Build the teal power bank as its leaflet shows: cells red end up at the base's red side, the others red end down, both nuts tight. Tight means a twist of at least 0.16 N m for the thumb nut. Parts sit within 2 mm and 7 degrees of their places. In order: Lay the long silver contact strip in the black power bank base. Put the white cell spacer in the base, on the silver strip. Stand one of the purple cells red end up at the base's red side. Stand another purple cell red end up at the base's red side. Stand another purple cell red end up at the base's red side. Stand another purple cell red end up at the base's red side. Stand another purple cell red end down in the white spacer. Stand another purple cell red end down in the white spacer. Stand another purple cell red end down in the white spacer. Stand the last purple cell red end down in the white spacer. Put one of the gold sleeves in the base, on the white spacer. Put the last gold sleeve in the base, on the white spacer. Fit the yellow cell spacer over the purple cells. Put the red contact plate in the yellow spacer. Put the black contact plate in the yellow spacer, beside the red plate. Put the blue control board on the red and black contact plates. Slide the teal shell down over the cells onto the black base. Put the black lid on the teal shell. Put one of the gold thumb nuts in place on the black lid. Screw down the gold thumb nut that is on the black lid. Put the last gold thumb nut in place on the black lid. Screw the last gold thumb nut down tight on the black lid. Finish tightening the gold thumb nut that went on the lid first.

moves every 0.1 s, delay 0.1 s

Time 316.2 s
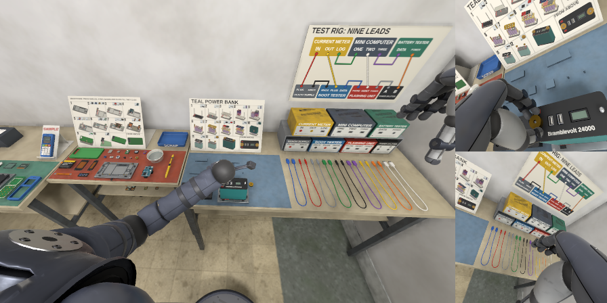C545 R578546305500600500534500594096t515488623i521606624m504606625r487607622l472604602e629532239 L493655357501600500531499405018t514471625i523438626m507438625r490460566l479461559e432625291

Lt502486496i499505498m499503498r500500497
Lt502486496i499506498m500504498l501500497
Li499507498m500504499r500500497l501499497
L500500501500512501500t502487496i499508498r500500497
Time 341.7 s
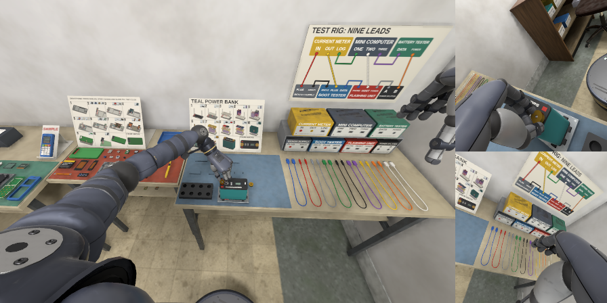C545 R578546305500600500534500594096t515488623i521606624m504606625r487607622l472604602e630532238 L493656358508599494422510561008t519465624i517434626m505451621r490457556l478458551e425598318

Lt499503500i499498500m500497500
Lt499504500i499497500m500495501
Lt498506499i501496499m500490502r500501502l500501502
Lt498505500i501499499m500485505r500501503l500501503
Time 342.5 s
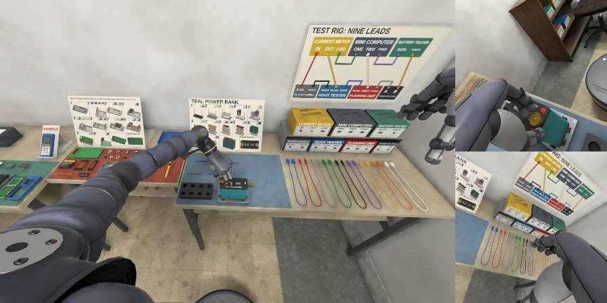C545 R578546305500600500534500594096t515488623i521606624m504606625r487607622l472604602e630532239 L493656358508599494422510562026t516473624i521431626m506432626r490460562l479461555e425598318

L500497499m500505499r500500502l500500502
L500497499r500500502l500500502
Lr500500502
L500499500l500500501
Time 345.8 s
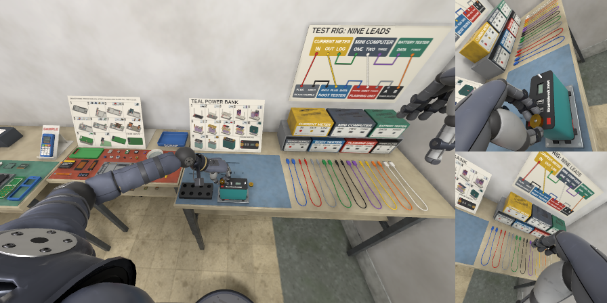C545 R578546305500600500534500594096t515488623i521606624m504606625r487607622l472604602e630532239 L493656357510599504406510468017t515471625i524437626m506441626r490460566l478461559e402600303

L499500501500517500500t500492498i499507498m500503498
L499500501500518500500t502477493i498514496m500509495r500500498l501499498
L499500500500518500500t503465485i497520493m499514491r500500497
L500500500500517500500t503464483i496522492m499516491l501499497
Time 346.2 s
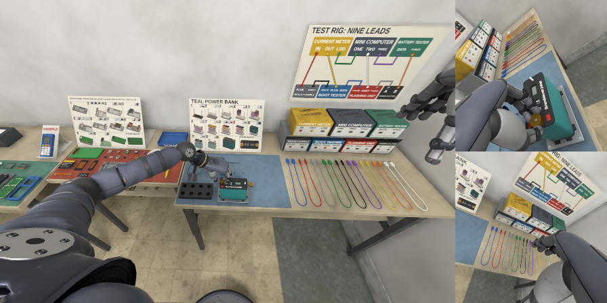C545 R578546305500600500534500594096t515488623i521606624m504606625r487607622l472604602e630532238 L493656357510599501401510490013t517468624i525438626m506443625r490460565l479461558e404600305

L500499500500517500500i495522491r500500497
L501499501500518500500r500500497l500500498
L501499501500518500500i494523490l500500498
L500499500500518500500t505472487m499509495r500500497l500500498
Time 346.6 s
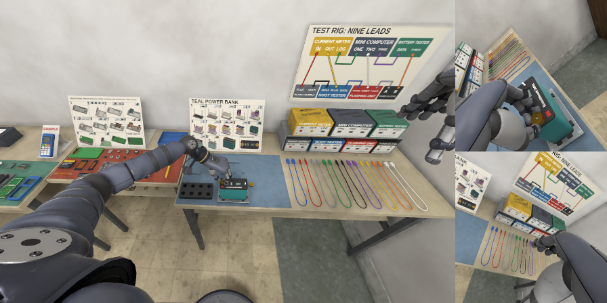C545 R578546305500600500534500594096t515488623i521606624m504606625r487607622l472604602e630532238 L493656358510599499402510515008t513465623i525437626m507447623r490460561l479460556e409600309

L500499500500518500500t505479492i496520493m499505498l500499498
L500499500500518500500t505475490i496522491m499506497r500499497l500499498
L500500500500518500500t504471487i496524490l500499498
L500500500500518500500t503468484i495527488m500505497r500499498l500499498
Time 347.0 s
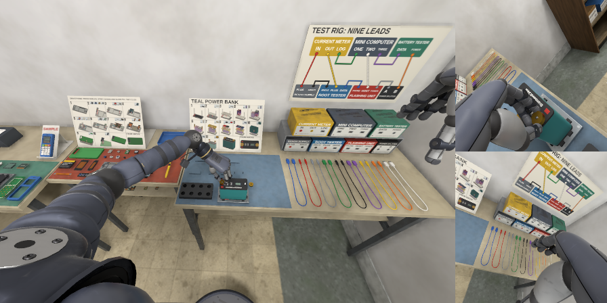C545 R578546305500600500534500594096t515488623i521606624m504606625r487607622l472604602e630532238 L493656358510599496409511540007t517465623i525436627m506450622r490459558l479459553e417600313

L500500500500518500500i494528488m500503499
L500500500500517501500m500500501r499499499l500499499
L500500499500511501500i494529487m500498501r499499499
Lt498474489i496523491m500498501
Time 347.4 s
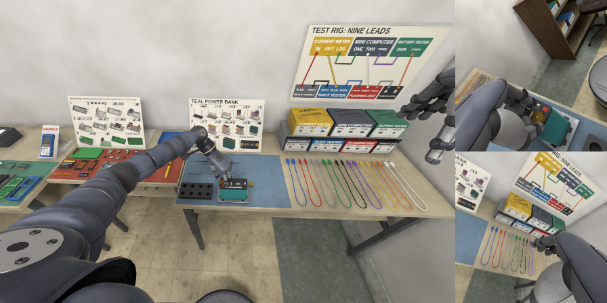C545 R578546305500600500534500594096t515488623i521606624m504606625r487607622l472604602e629532238 L493656358508600494421510560007t520466624i525435627m506453621r490458557l478458551e424599317

Lt498491497i499508498m500499500r501500500
Lt499501500i501500500
Lt499502500i500498500m500498500
L499500499t499504500i500497500m500496501
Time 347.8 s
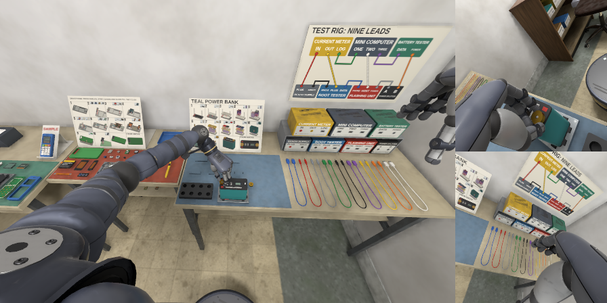C545 R578546305500600500534500594096t515488623i521606624m504606625r487607622l472604602e630532239 L493656358508600494422510562009t520467624i525433627m506453620r491458557l478458551e426599318

Lt500504500i500497499m500494501
Lt498505501i499498499m501485504r499500503l500502503
Lt497502501i499501499m501481505r499501504l501503504
Lt496501500i499503499m501480505r499501507l500501504
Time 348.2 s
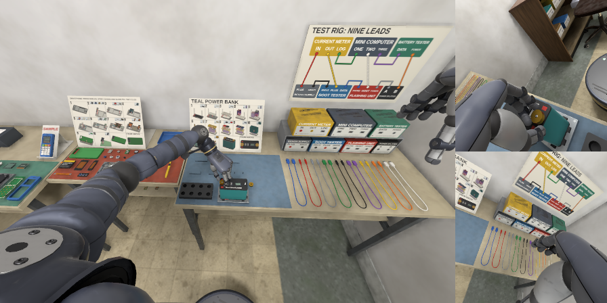C545 R578546305500600500534500594096t515488623i521606624m504606625r487607622l472604602e630532238 L493656358508599494422510562022t518472624i524430626m506441622r490459559l478460553e426599318

Lt497500500m501484504l500500502
Lt498502500m500495502r500500504l500500502
Lm500502500l500500502
Lm500505499r500500502
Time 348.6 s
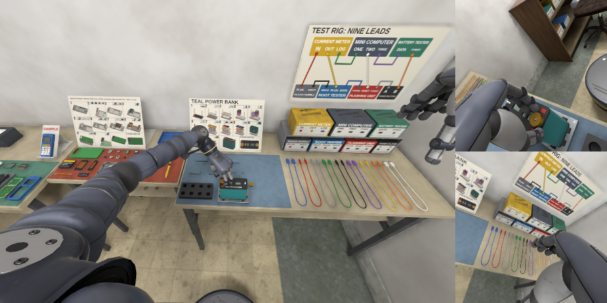C545 R578546305500600500534500594096t515488623i521606624m504606625r487607622l472604602e630532239 L493656358508599494422510562028t515473624i524433625m507428626r490459564l478460556e426599318

L500498500m500504499l500500502
L500496499
hold
Ll501500501
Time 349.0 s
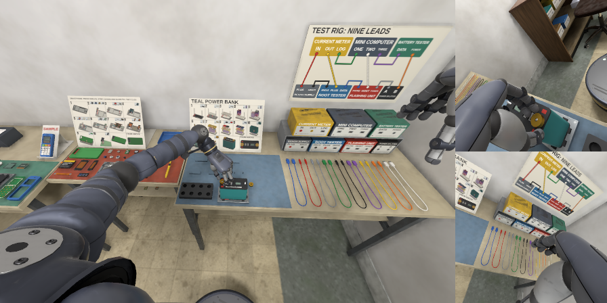C545 R578546305500600500534500594096t515488623i521606624m504606625r487607622l472604602e630532239 L493655357508599494422510562026t515474624i524433625m507432625r490459566l478460558e425598318

hold
hold
L500492500l500501501e496494502
L500483500t500504500i500496500m500496500
L503476501500499500500
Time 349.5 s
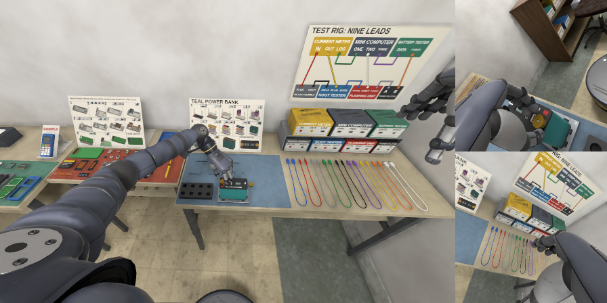C545 R578546305500600500534500594096t515488623i521606624m504606625r487607622l472604602e630532238 L493652358508600494422510562027t515474625i524432625m507432625r490459566l478461560e424596319

L509476502500497500500
L518485506500492501500
L526497509500487502500
L531505511501485502500
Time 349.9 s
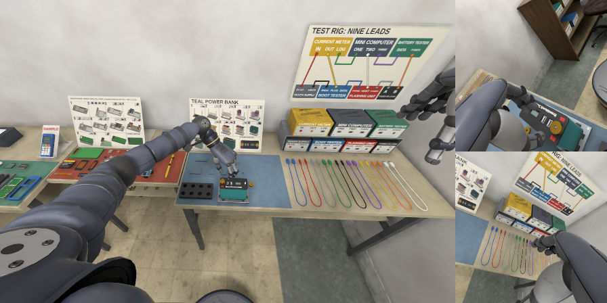C545 R578546305500600500534500594096t515488623i521606624m504606625r487607622l472604602e630532239 L498646359507600495417509555034t515478625i524429625m507429625r490459566l478461560e425595320

L531509511501484503500
L530511510501483503500
L529512510502483502500
L529512511502483502500
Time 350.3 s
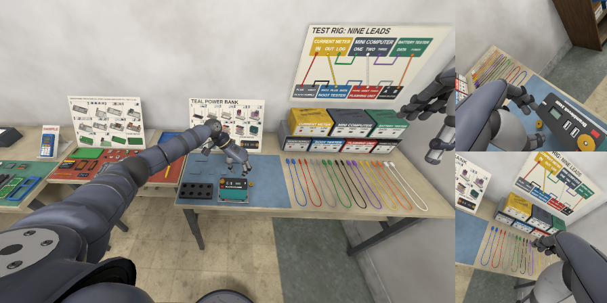C545 R578546305500600500534500594096t515488623i521606624m504606625r487607622l472604602e630532239 L513650365504600497405505531034t515478625i524429625m507428625r490459566l478461560e434597321

L530512511502483502500
L529512510502484502500
L527512509501486502500
L520509507501491502500
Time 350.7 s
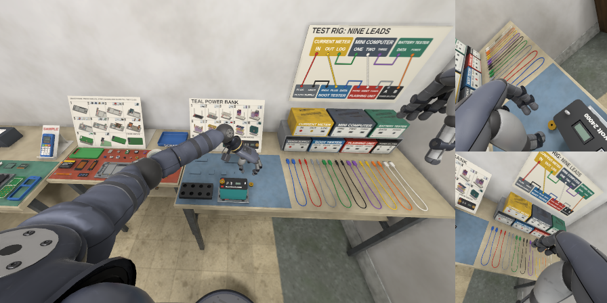C545 R578546305500600500534500594096t515488623i521606624m504606625r487607622l472604602e630532239 L525655369501600499400501508034t515478625i524429625m507428625r490459566l478461560e443599322

L513505505501495501500
L505502502
hold
hold
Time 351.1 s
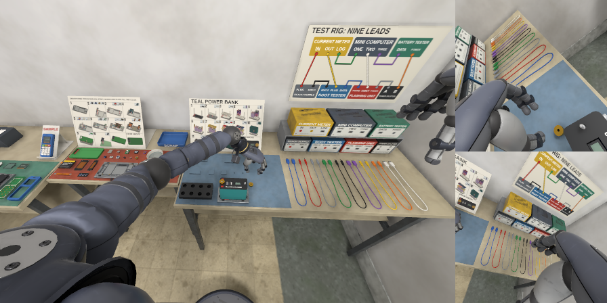C545 R578546305500600500534500594096t515488623i521606624m504606625r487607622l472604602e630532239 L528657371500600500400500504034t515478625i524429625m507428625r490459566l478461560e447599322

L500500500
L500501500
L500507500
L500515500
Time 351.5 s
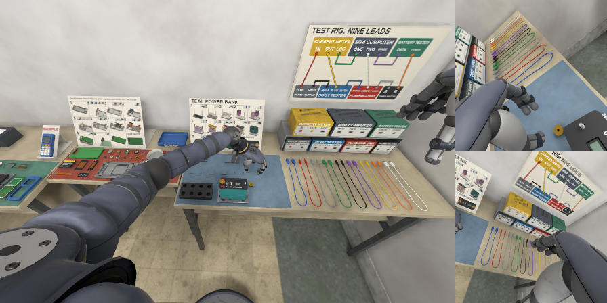C545 R578546305500600500534500594096t515488623i521606624m504606625r487607622l472604602e630532239 L528657371500600500400500504034t515478625i524429625m507428625r490459566l478461560e447599322

L500526500
L500535500e513508494
L500539500e517507494
L500536500
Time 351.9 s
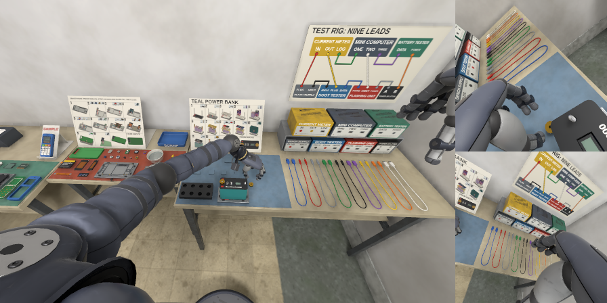C545 R578546305500600500534500594096t515488623i521606624m504606625r487607622l472604602e630532239 L528669371500600500400500504034t515478625i524429625m507428625r490459566l478461560e451602320

L500527500
L500519500
L500513500
L500509499
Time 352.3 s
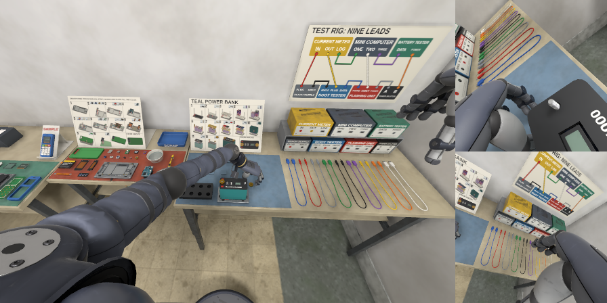C545 R578546305500600500534500594096t515488623i521606624m504606625r487607622l472604602e630532239 L528680371500600500400500504034t515478625i524429625m507428625r490459566l478461560e458604318

L500505500
hold
L500500500500499500500
Lt500494500i500504500m500504500
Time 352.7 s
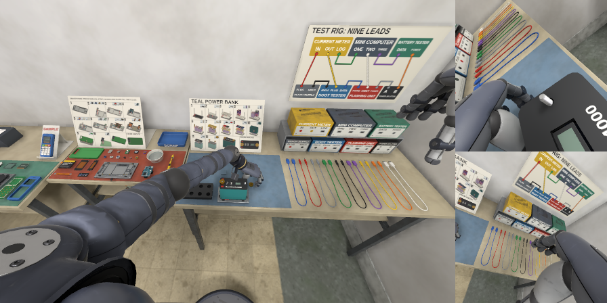C545 R578546305500600500534500594096t515488623i521606624m504606625r487607622l472604602e630532239 L528682371500600500400500504034t515478625i524429625m507428625r490459566l478461560e461604317

Li500510500m500511500
Lt500494500i500505500
Lt500495500i500506500m500505500
Lt500495500i500503500m500502500
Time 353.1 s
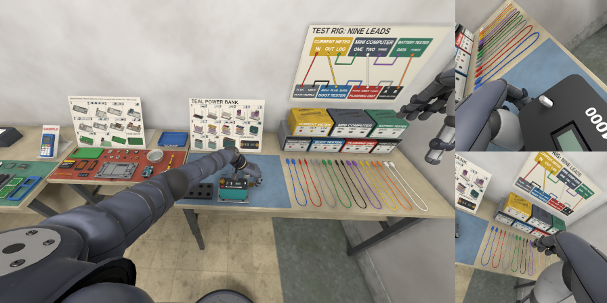C545 R578546305500600500534500594096t515488623i521606624m504606625r487607622l472604602e630532239 L528682371500600500400500503020t515471625i524436625m507438625r490459566l478461560e460604317

Lt500499499i500502499
Lt500495498i499502499m499504499r500500498l501500498
Lt500493498i499503499m499505498r500500497
Lt500492498l501499497
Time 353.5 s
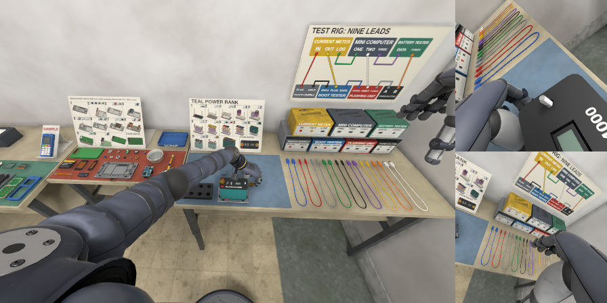C545 R578546305500600500534500594096t515488623i521606624m504606625r487607622l472604602e630532239 L528682371500600500400500503017t515470624i524438625m506439626r490459565l479461559e460604317

Lt500492498i499504499m500505498r500500497l501500497
Lt501492498r500500497l501500497
Lt501491498i499505499m500505498l500500498
Lr500500497l500500498
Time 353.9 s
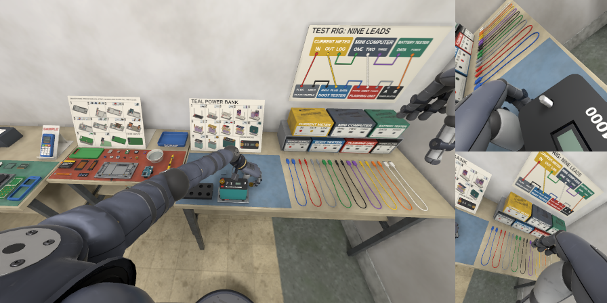C545 R578546305500600500534500594096t515488623i521606624m504606625r487607622l472604602e630532239 L528682371500600500400500503015t515469624i523438625m506439625r490460561l479461555e460604317

L500498500m500506498l500500498
L500491500t500490497r500499497l500499498
L499481500l500499498
L499467499500499500500r500499498
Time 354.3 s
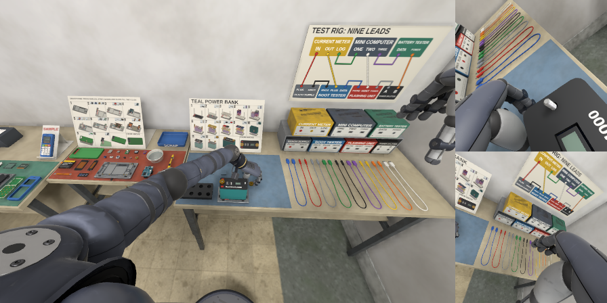C545 R578546305500600500534500594096t515488623i521606624m504606625r487607622l472604602e630532238 L528678371500600500400500503015t515469624i523439625m506440625r490459558l479460553e457604318

L498455498500497500500r500499498l500499499
L497451496500492500500t500489497l500499499
L495455493500488500500t500488497i499506498m500507497r500499499e464489506
L495465492499485500500t500487496r499499499l500499499
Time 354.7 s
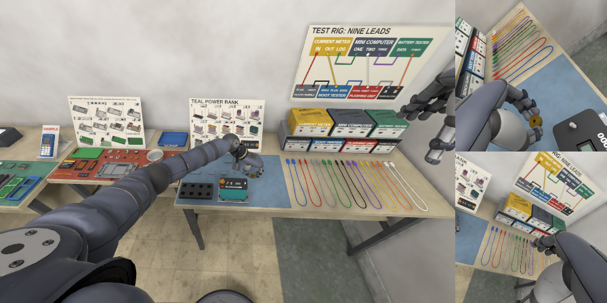C545 R578546305500600500534500594096t515488623i521606624m504606625r487607622l472604602e630532238 L528661370500600501400500495015t515469624i523439625m506440625r490458556l478459551e446602320

L495474492499483500500
L495482492499482500500
L495487493500482499500
L496491493500482500500
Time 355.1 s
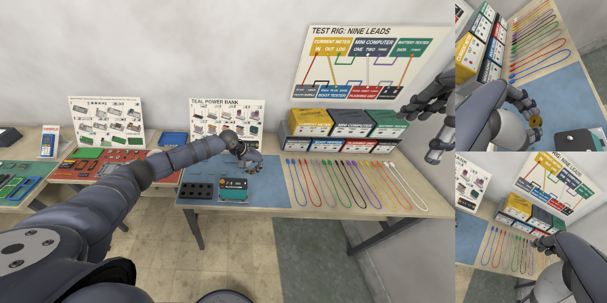C545 R578546305500600500534500594096t515488623i521606624m504606625r487607622l472604602e630532238 L525651366500600500404500471014t514469624i523439625m506440625r489458556l478458551e435599320

L496493493499482500500
L496494493499482500500
L495496493500482500500
L495497493500482500500
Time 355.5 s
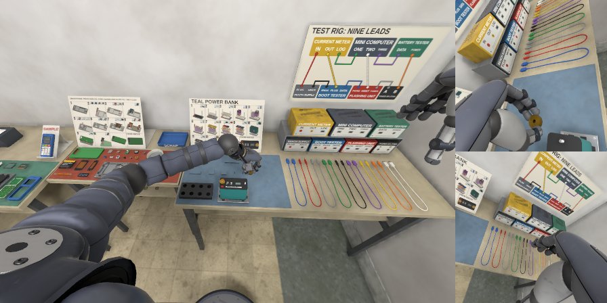C545 R578546305500600500534500594096t515488623i521606624m504606625r487607622l472604602e630532238 L523648363500600500416500446014t514469624i523439625m506440625r489458556l478458551e430600318

L495498493500482500500
L496498493500482500500
L496499493500482500500
L495500493500482500500
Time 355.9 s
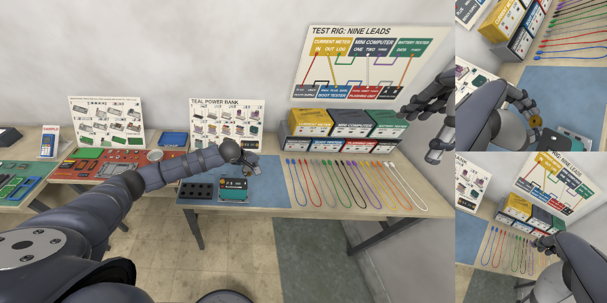C545 R578546305500600500534500594096t515488623i521606624m504606625r487607622l472604602e630532239 L521647361501600500433501426014t514469624i523439625m506440625r489458556l478458551e429604315

L495501492500482500500e503507495
L495503492500483500500
L495505492500484501500
L496508494500488501500
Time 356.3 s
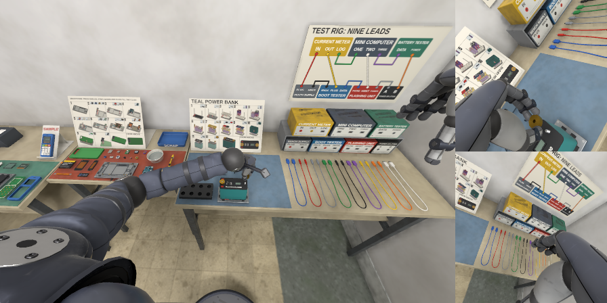C545 R578546305500600500534500594096t515488623i521606624m504606625r487607622l472604602e630532239 L519648357501600500454501411014t514469624i523439625m506440625r489458556l478458551e430608313

L498509496500493500500
L499507498
hold
hold
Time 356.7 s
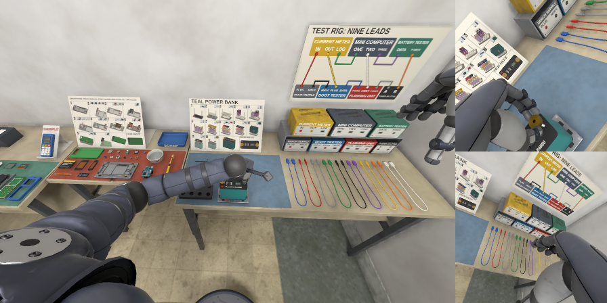C545 R578546305500600500534500594096t515488623i521606624m504606625r487607622l472604602e630532239 L518651356500600500463500407014t514469624i523439625m506440625r489458556l478458551e431610310

Lt501488497r500499500
hold
hold
L500504499
L500507499
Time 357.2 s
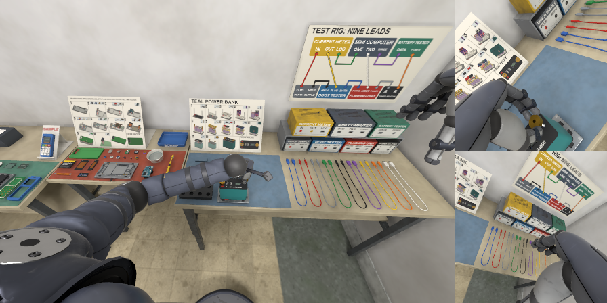C545 R578546305500600500534500594096t515488623i521606624m504606625r487607622l472604602e630532239 L518651356500600500462500407015t514469624i523439625m506440625r490457556l478458551e431610310

L500508499t501490497i500505498
L500507499
L500507499t501491497i500504499
L500506499t501489497i499504499
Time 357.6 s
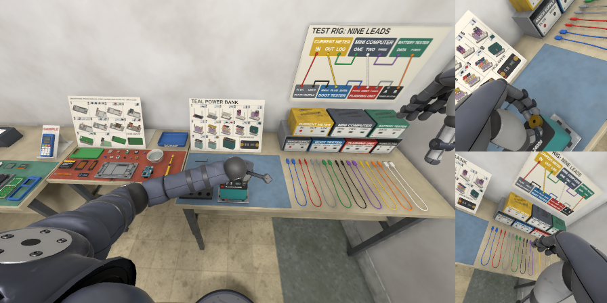C545 R578546305500600500534500594096t515488623i521606624m504606625r487607622l472604602e630532238 L518654356500600500462500407015t515469624i524440625m506440625r490457556l478458551e431612309

Lt502488497
L500501500t501490497
Lt502488497
Lt501490497
Lt501492498i499503499m500506497
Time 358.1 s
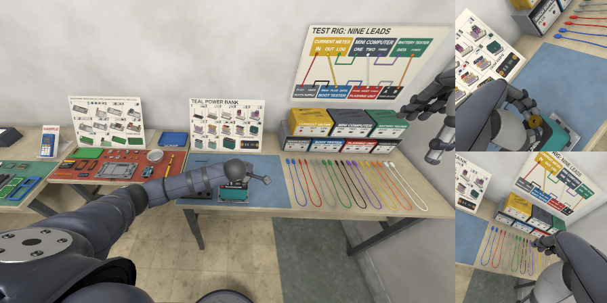C545 R578546305500600500534500594096t515488623i521606624m504606625r487607622l472604602e630532239 L518656356500600500462500407015t515469624i524439625m506440625r490457556l478458551e431612309

hold
L500500500500503500500
L500500500500520501500
L500500500500539501500
L500500500500546500500
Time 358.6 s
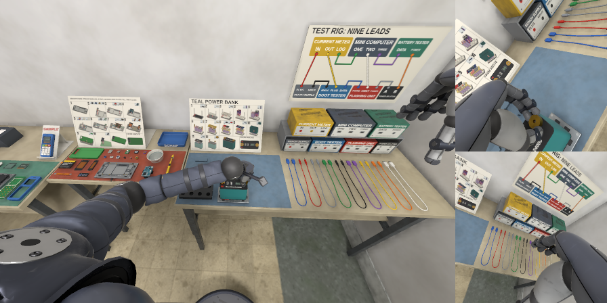C545 R578546305500600500534500594096t515488623i521606624m504606625r487607622l472604602e630532239 L518656356499600500445500417015t515470624i524439625m507440625r490457556l478458551e429610310

L499500500499546499500t501489497i499504499
L499500500499544499500t501488496i499505498m499507497
L500500500500541500500t500487496e501475518
L500500499500541500500i499506498
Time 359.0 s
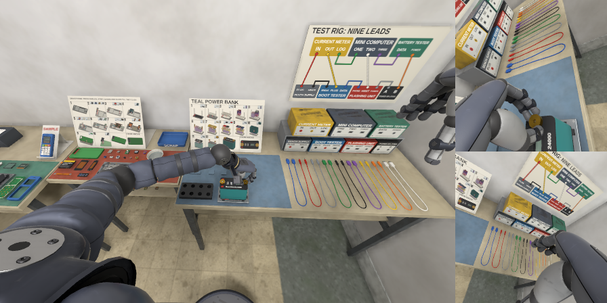C545 R578546305500600500534500594096t515488623i521606624m504606625r487607622l472604602e630532238 L518656356500600500405500468014t516469624i524439625m506440625r490457556l478458551e423600316

L499500500500542500500
L500500500499544500500t499488497
L500500500499546500500
L500500500500549499500
